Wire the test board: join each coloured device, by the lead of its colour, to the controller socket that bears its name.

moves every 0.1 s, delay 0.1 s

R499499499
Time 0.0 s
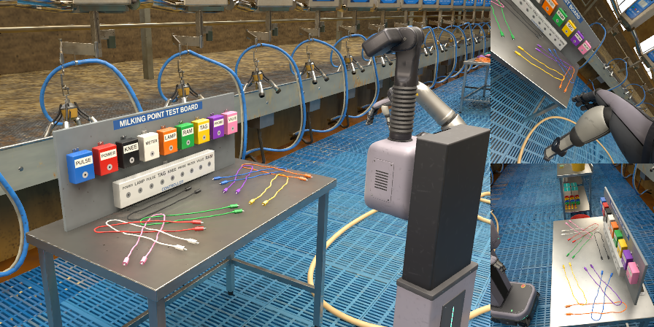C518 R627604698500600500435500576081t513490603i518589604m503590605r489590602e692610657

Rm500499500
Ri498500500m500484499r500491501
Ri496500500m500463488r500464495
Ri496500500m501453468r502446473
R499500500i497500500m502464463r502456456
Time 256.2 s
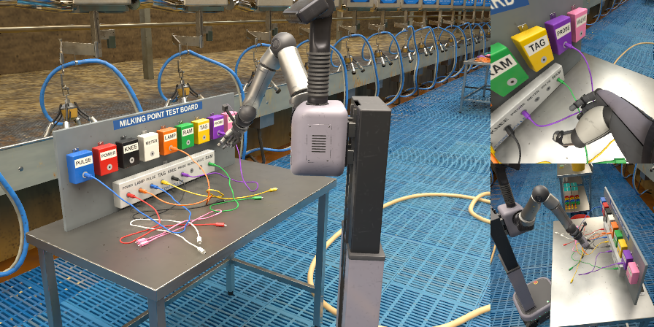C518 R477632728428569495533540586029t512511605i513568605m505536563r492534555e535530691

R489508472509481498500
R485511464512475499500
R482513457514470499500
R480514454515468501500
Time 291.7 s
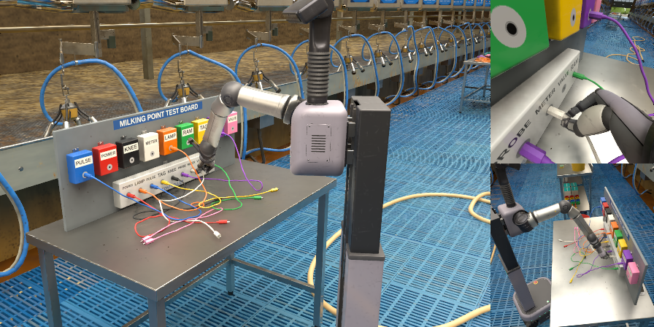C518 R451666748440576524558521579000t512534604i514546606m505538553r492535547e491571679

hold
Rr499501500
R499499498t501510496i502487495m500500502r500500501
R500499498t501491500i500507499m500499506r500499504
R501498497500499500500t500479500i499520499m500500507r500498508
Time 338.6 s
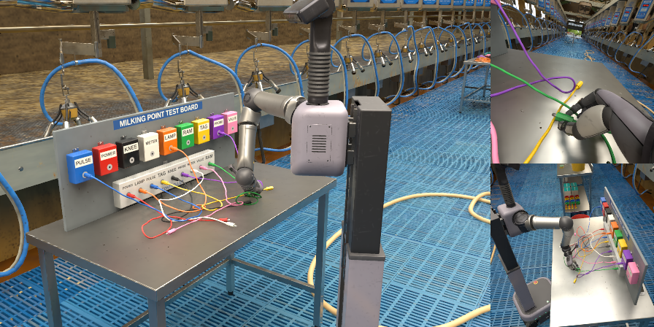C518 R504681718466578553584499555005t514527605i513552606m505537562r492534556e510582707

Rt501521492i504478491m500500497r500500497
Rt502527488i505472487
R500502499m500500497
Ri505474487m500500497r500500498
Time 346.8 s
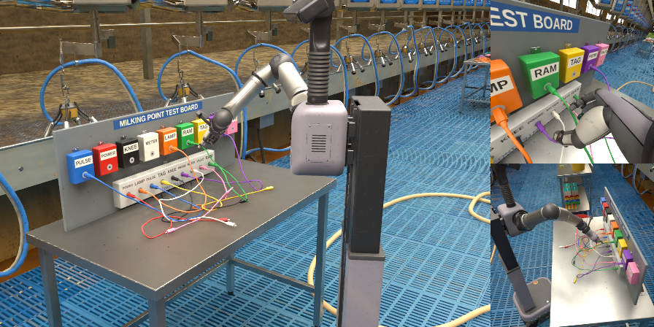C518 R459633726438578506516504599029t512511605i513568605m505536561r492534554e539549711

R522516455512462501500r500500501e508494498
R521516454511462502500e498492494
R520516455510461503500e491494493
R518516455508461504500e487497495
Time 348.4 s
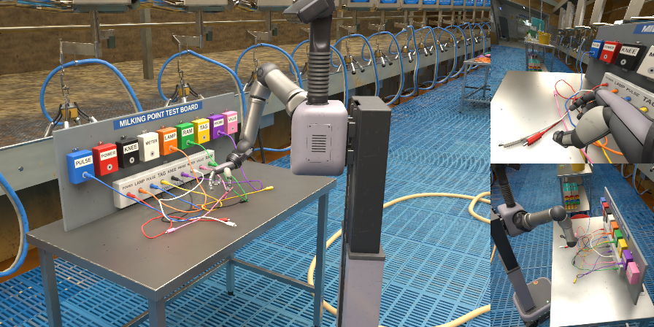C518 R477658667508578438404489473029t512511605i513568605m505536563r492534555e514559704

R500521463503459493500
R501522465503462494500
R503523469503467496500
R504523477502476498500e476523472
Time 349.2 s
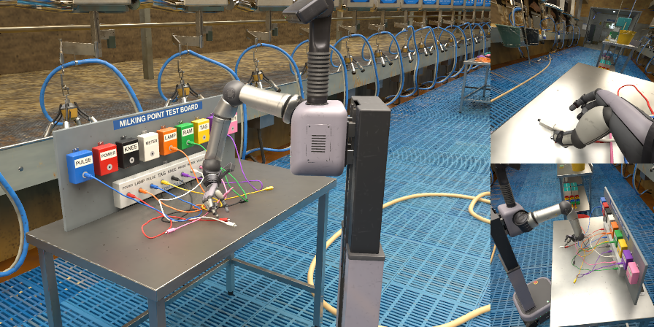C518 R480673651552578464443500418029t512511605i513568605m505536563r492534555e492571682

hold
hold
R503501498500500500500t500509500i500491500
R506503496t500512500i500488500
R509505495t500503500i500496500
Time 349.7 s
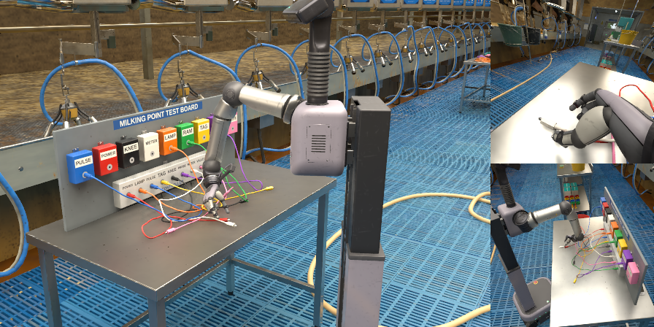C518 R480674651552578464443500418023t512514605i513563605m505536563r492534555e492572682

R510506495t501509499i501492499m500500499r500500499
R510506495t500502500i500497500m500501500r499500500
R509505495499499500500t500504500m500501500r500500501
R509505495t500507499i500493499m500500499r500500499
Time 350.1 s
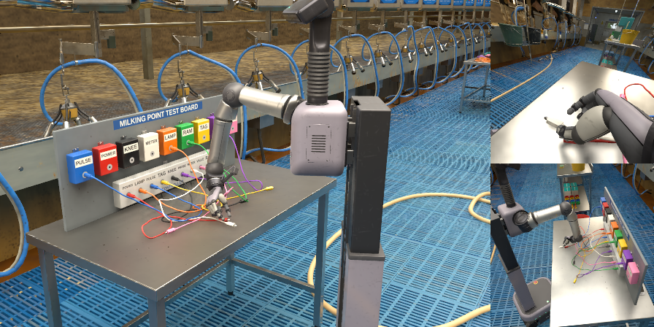C518 R484676649552578464443500418012t513522604i513556605m505537562r491534555e492573683

R509506495t502519494i503482494m500500497r500500498
R508508495t500505499i500496499m500499500r500500499
R505509496t500494501i499507502m500500501r500500501
R503509497
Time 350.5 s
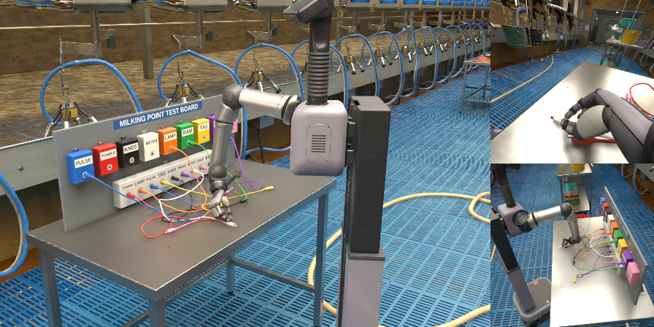C518 R487679648552577464444500417000t513532602i514546603m505536561r491534554e492575683

R502507498m500500501
R502506498
hold
R501502499
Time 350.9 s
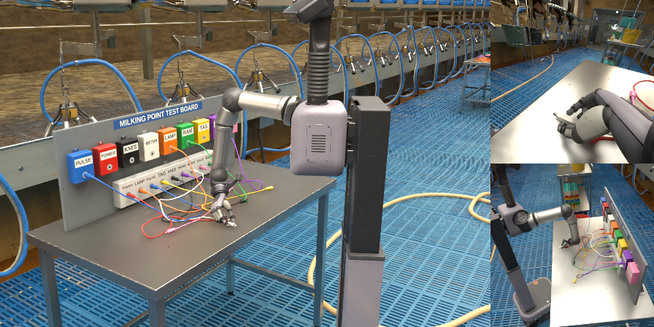C518 R487681647552577464444500417010t513523604i513555605m505536562r491534555e492577683

hold
Rt498500501i499501500
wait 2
Rt498504500i500496500
Rt498506500
R501502499i500495500
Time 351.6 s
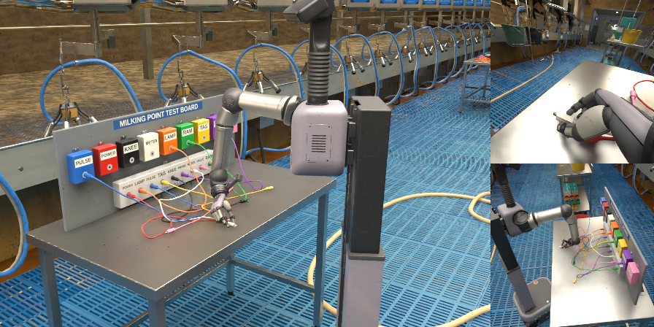C518 R487681647552577464444500417006t514526605i513553606m505536562r491534555e492577683

Rt498507500i500494500
Rt498502499i500496500
Rt499511496i501490496m500500499r500500499
Rt500520492i503482492m500500497r500500497
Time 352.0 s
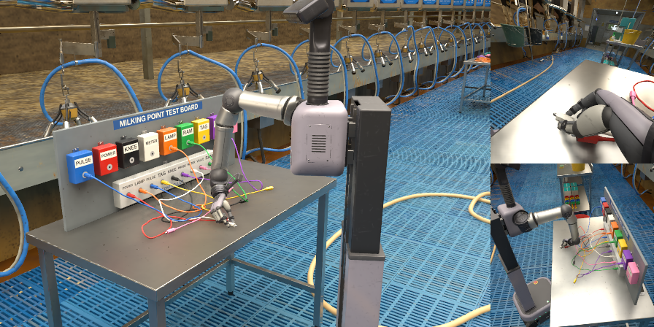C518 R487681647552577464444499417003t514528605i513551606m505537562r491534555e492577683

Rt502527488i505475488
Rm500500497
Rm500500497r500500498
Rr500500498
Rm500500497r500500498
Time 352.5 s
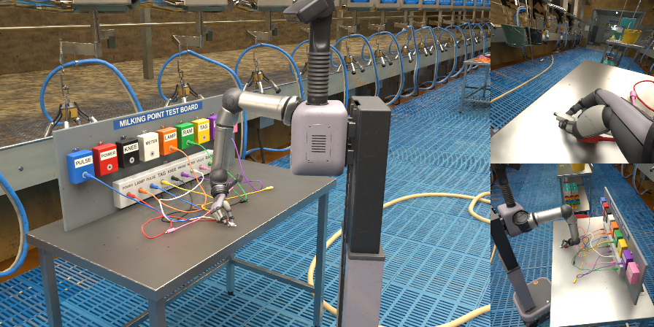C518 R487681647552577464444499417002t514530604i513551605m506537557r491534551e492578683

R501501500
R501498500m500500497r500500498
R501494500
R501487499
R501480499t501518493i503482492m500501498r500501498e505481503
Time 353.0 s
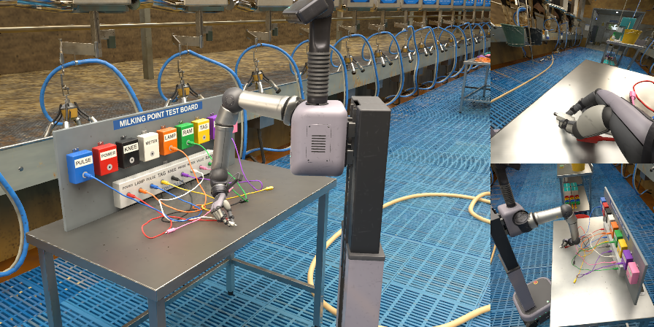C518 R487679647552577464444500417002t514530604i513551605m506537554r492534549e492576683

R501477499t500511496i502488496
R500478499
R500485499r500501499
hold
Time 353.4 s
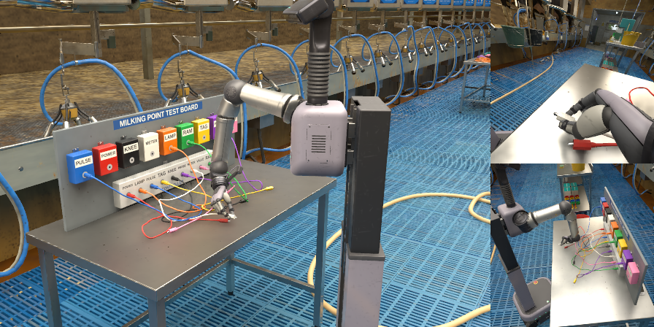C518 R487672647552577464443500418003t514529604i513551605m506538553r491535547e494569684

hold
R501499499
hold
hold
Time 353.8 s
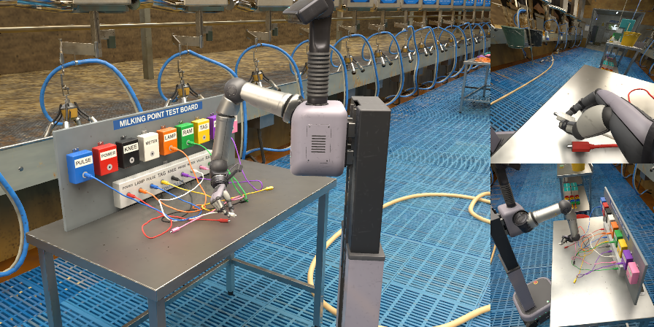C518 R487672647552577464444500417003t514529604i513551605m506538553r491536547e494568683

R499489500500503500500
R496479502500507500500
R490471508500516500500
R484469513500525500500e524472521
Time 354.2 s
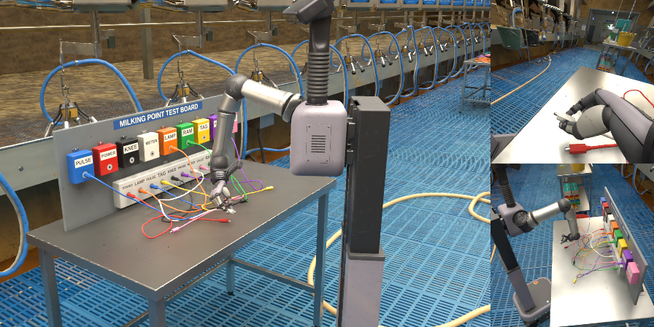C518 R485666648549577460437500423003t514529604i513551605m506538553r491536547e496563685

R480470517500533500500e531473528
R477472518500538500500e535476530
R477473519500540499500e538479529
R476474519500540500500
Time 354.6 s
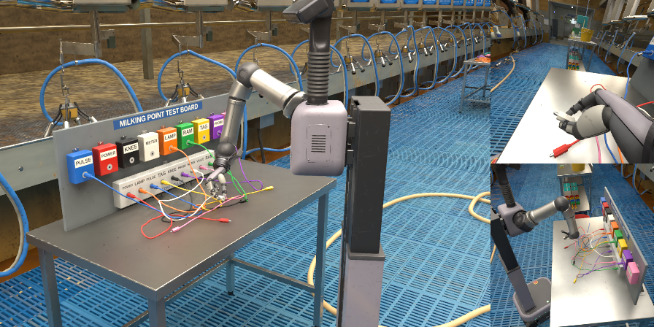C518 R475654655523577441407500463003t513529604i513551605m506538553r491536547e508554695

R476474518500540500500
R476475518500540500500
R477477518499540500500e528487511
R478481518499540499500e507480489
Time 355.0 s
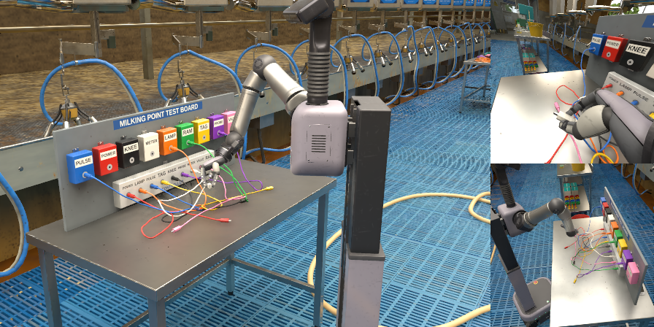C518 R467647661496577436400500506003t513529604i513551605m506538553r491536547e522549703

R477485519500541499500t502511497r500501500e487475469
R476487520502542499500
R477489522502542500500t502514495i503485494
R477491522502542500500t501517494i503483493
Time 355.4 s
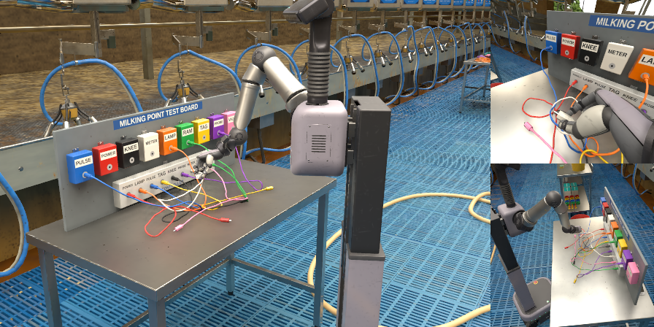C518 R458642669467577446416501554003t515529605i513551605m506538553r491537547e516540690

R477491522501542500500t501519493i503481492
R476491521501541499500t501522491i503479490
R476491520502541499500t502524490i505477489
R476491519501541499500t502525489i505476488
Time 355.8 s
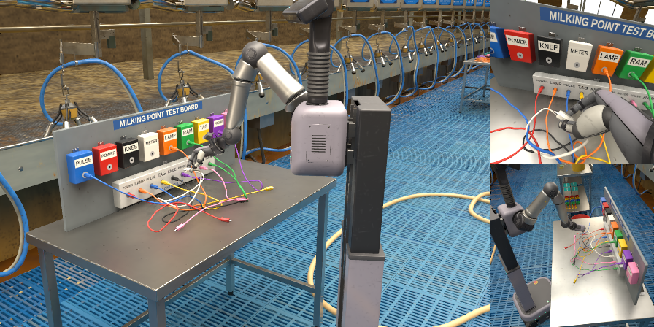C518 R447638679444579474458500591002t515529605i514550605m506538553r491537547e508536670

R477491518501540500500
R478491517501538500500i505476489
R479492514501534500500e487518434
R479491511500531501500e490517463
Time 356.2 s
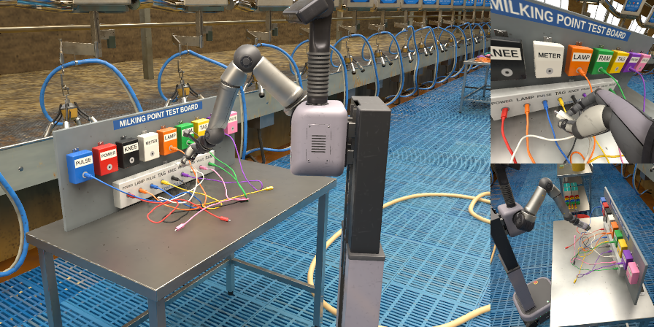C518 R440636686439579499497499600002t516529605i513550605m506538553r491537547e502539645

R480492511499529501500e490512500
R480493516499532500500e487513526
R477493520499536499500
R471495523499536498500
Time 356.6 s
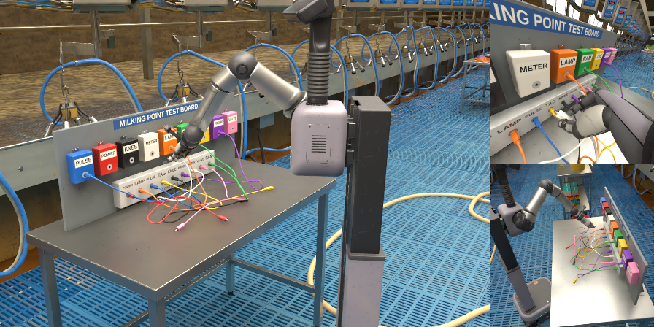C518 R431633692442579523536499593002t516530605i513550605m506538553r491537547e497545649

R465497525499532498500
R466499525499522499500
R471500522500512500500
R482500515
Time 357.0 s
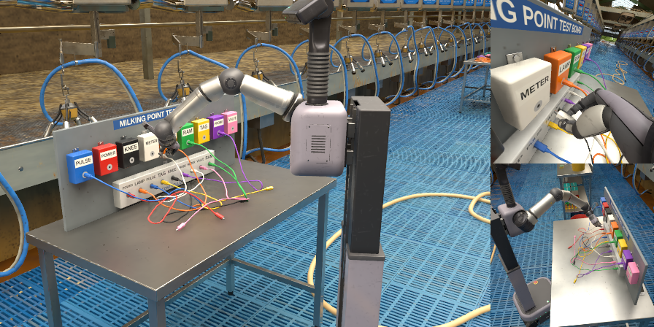C518 R419633702454580538563499578002t516530605i513550605m506538553r491537547e489560658

R492499507
R498498501t500523490
Rt499516494i503483493
Rt498511497i502488496
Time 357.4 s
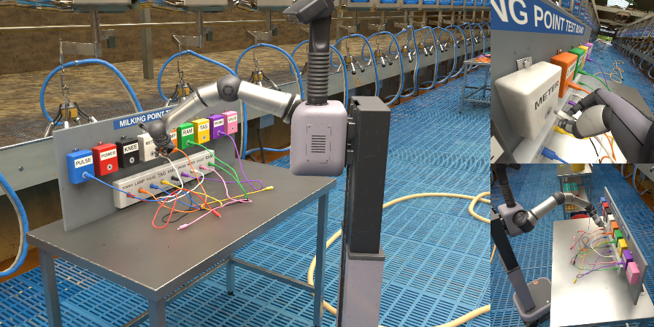C518 R418633703454580538563499578002t515529605i513551605m506538553r491537547e488563659

hold
hold
R498499499500496501500t500512496
R496500499500493501500
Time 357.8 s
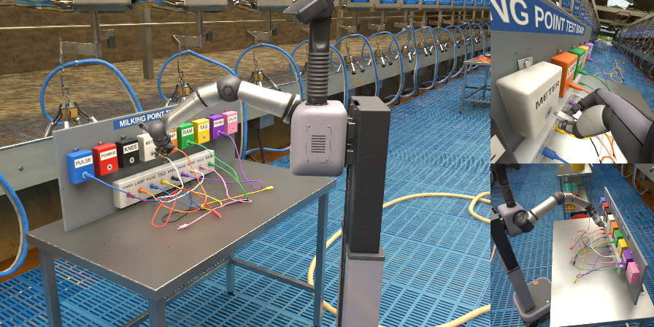C518 R417633703453580538562499579003t514528605i513551605m506538553r491537547e488563659

R496500501500494500500
R496500502
R496499502
R497499501
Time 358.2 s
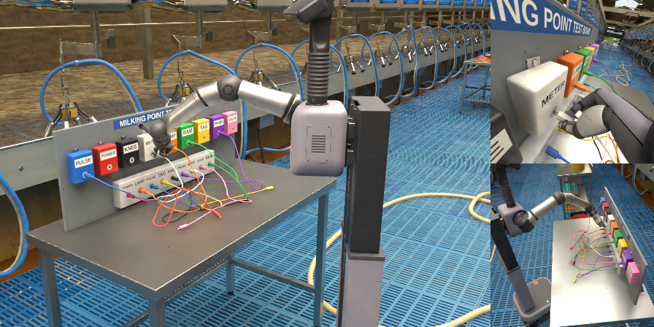C518 R415634704451580535558499582003t514529605i513551605m506538553r491537547e488563660

R497498500
R496498501t501514495i503485494
Rt501517494i503483493
Rt501519493i503480492
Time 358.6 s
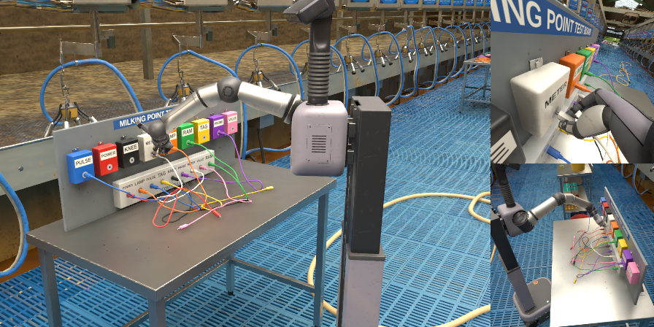C518 R415633704451580535558499582003t514529605i513551605m506538553r491537547e488564660

Rt502521491i504478490
Rt502523490i503475488
Rt503523490i499474487
R498500498500499500500t505523490
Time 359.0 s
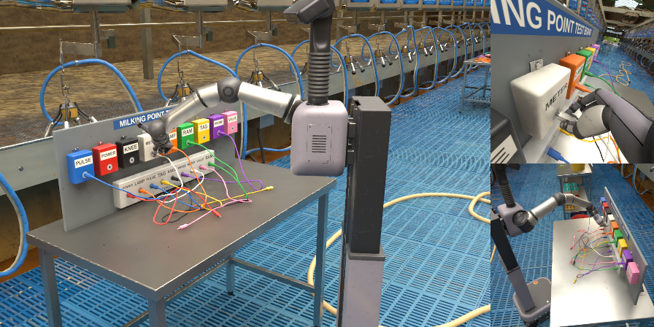C518 R414633704451580535558499582002t512530604i514551605m506538553r491537547e488565661

Rt506524489
R498499499t506526487i505471485
R496500500t506527487
R493500501
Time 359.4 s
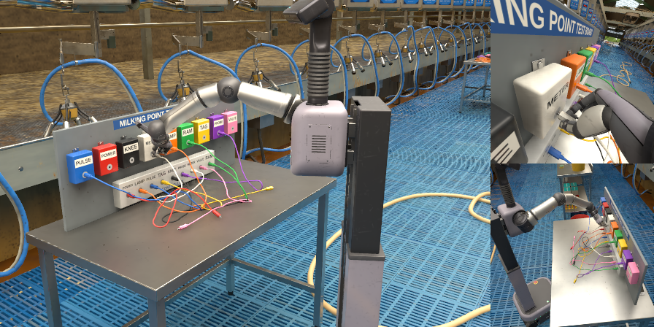C518 R414633704451580535557499582002t513530604i513551605m506538553r491537547e488565661

R491499502
R490499502
R490500503
hold
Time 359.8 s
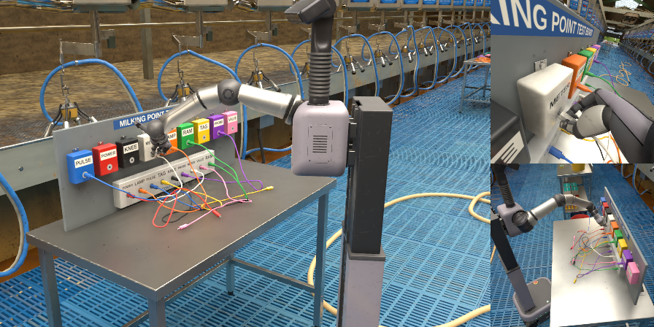C518 R413633704452580535558499582002t513531604i513552605m506538553r491537547e487567661

R491500503t504527486i506471485
R494500502
R497501501
R499501501
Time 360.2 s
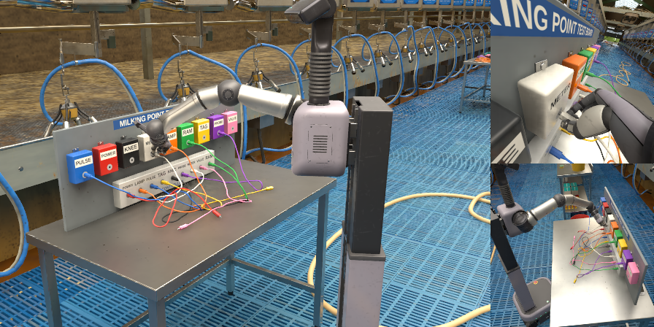C518 R413633704451580535558499582001t512532604i513553606m506538553r491537547e487567661

hold
hold
hold
R498500502
R498500503
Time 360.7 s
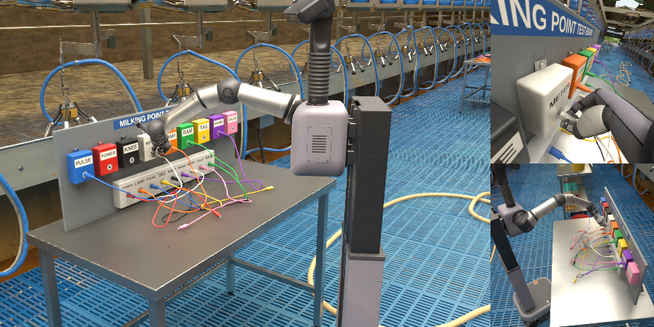C518 R414633704451580535557499582001t512532604i513552606m506538553r491537547e487566661

R495499504
R493499504
R492499504
R491499504
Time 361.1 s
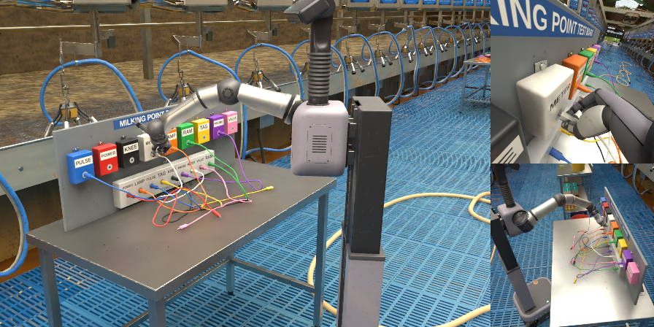C518 R413633705451580535558499582000t509532603i513553606m506538553r491537547e487567661

hold
R493500502
R496501501
R499501500
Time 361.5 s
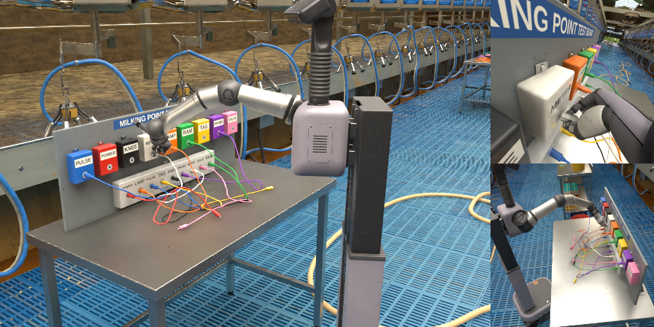C518 R413633705451580535558499582000t508533603i513553606m506538553r491537547e487567662

R499501499
hold
R498500500
hold
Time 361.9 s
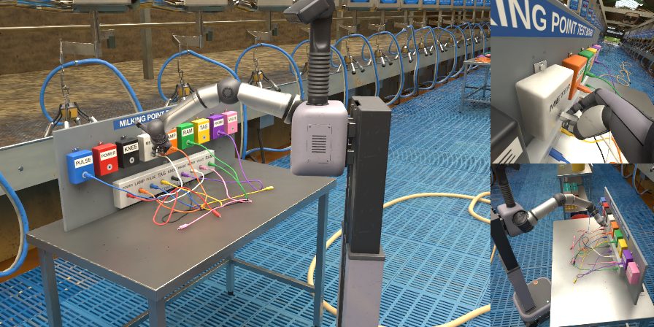C518 R414633705451580535557499582000t510532603i513553606m506538553r491537547e488566661

Rt508525487
R498500500t506519492i504477491
R499500499t502507498i501492498
Rt500499500i500501500
R500500499t500498500i499502500
R502500498t500497500i500502500
R507500495t500497500i500502500
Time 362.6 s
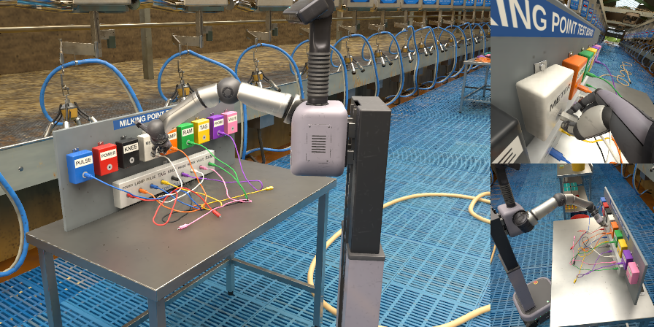C518 R413633705451580535557500582004t510530603i513556606m506538553r491537547e488565661

R512499493500501500500
R514499492t501496500i500500499m500499502r500499502
R514498493i500498499m500500505r500498505e503488493
R510499495500501500500t502497501m500500505r500498505
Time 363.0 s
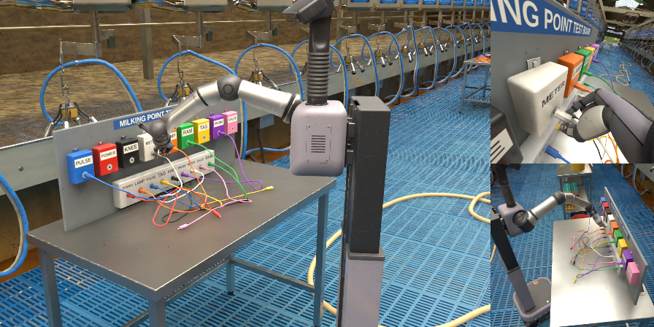C518 R417633703451580535558500582008t510527603i513557606m506537554r491536548e489561660

Rt502498501m500500503r500498505
Rm500500502r500499504
Rt501499500m500500502
Rr500500502
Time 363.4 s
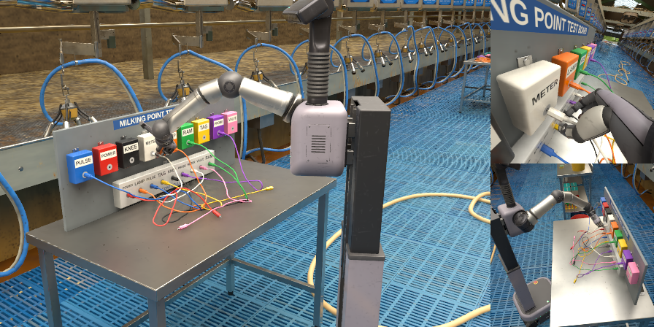C518 R419633702451580535558500581010t512524604i513556605m506537559r492534555e489560659

Rt500504500i500497500m500499504
R501498499i500496500
R502498498t500504500i500496500
Rt500504500i500495500
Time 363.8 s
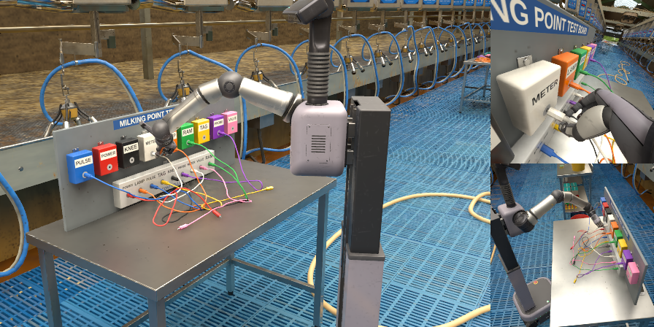C518 R419633702452580535559500581004t512527604i513552605m506536562r492534555e489560659

Rt500504500i500495500
R501498499t500504500i500495500
Rt500504500i500495500
Ri500497500
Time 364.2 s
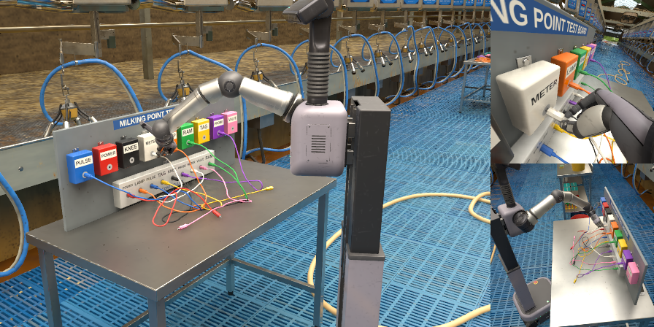C518 R419633702452580535558500581000t512531605i513548606m506536562r492534555e489559659

R500499500t501504498i501495498
Rt501507498i501492497m500500498r500500498
Rt501509497i502491497m500500497
Rr500500497
Rm500500497
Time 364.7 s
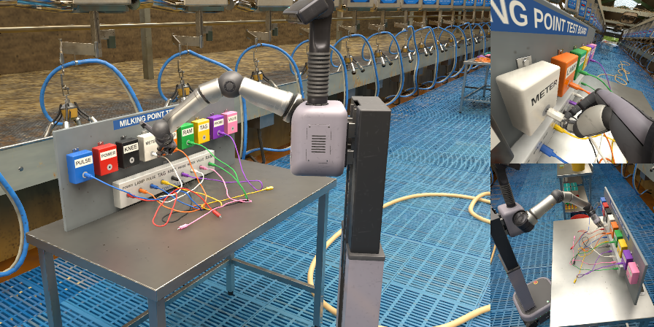C518 R419633702452580535559500581000t512532604i514546606m506536559r492534552e489559659

Rm500500497r500500498
Rr500500498
Rm500500497r500500498
Rr500501498
Rm500501499
R499498500m500501501r500501500
R498498500m500500502r500500501
R496498501
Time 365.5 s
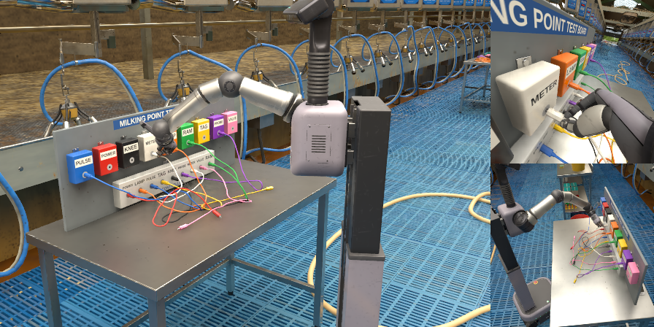C518 R419633702452580535559500581000t512532604i514546606m506537556r492535550e489560659

R494498501r500500501
R492498501
R490499502
R488499503
